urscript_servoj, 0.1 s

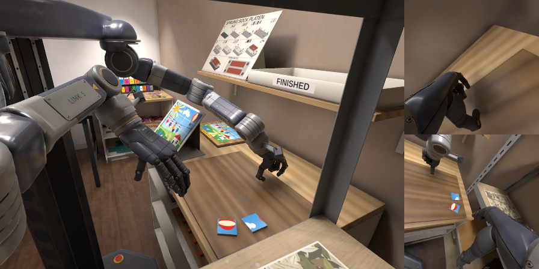R joints 32 77 -95 136 40 -103 98, 343 -81 174, 0 0 -100, 100 0 0, 96, tips 15 -12 123, 21 106 124, 4 106 125, -13 107 122, -28 104 102. L joints 30 66 -93 68 30 -77 88, 613 227 29, -3 3 -100, -76 -65 0, 36, tips 15 -12 112, 15 -82 113, 6 -43 74, -10 -40 66, -22 -39 60. Torso joints 624. Base. Camera 535 -444 458, -23 89 -39, 97 26 1
servoj([0.5511, 1.3463, -1.6634, 2.3702, 0.7062, -1.7969, 1.7116]) # right
rq_move(0) # right
set_thumb([0.015, -0.012, 0.123]) # right
set_index([0.021, 0.106, 0.124]) # right
set_middle([0.004, 0.106, 0.125]) # right
set_ring([-0.013, 0.107, 0.122]) # right
set_little([-0.028, 0.104, 0.102]) # right
servoj([0.5216, 1.1464, -1.6218, 1.1789, 0.5276, -1.3467, 1.5399]) # left
rq_move(160) # left
set_thumb([0.015, -0.012, 0.112]) # left
set_index([0.015, -0.082, 0.113]) # left
set_middle([0.006, -0.043, 0.074]) # left
set_ring([-0.010, -0.040, 0.066]) # left
set_little([-0.022, -0.039, 0.060]) # left
set_torso([0.624])
set_base([0.000, 0.000, 0.0000])

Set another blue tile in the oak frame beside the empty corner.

servoj([0.5523, 1.3452, -1.6667, 2.3703, 0.7029, -1.7946, 1.7120]) # right
servoj([0.3786, 1.1348, -1.5975, 1.1614, 0.5203, -1.4203, 1.6328]) # left
rq_move(159) # left
set_middle([0.006, -0.044, 0.074]) # left
set_little([-0.021, -0.039, 0.060]) # left
set_base([0.000, 0.000, 0.0001])
